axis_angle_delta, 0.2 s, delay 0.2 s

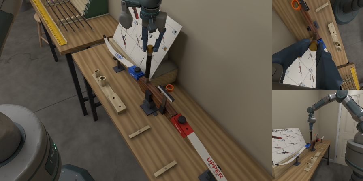R 594 247 351, 0 0 -100, -91 42 0, 25. Base. Camera 389 -381 843, 17 63 -76, 97 -23 3

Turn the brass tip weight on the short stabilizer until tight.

position: 1.0 0.8 0.0; rotation: 0.01 -0.01 -1.00 55.9; gripper: 0.2
base: 0.0 0.0 0.0
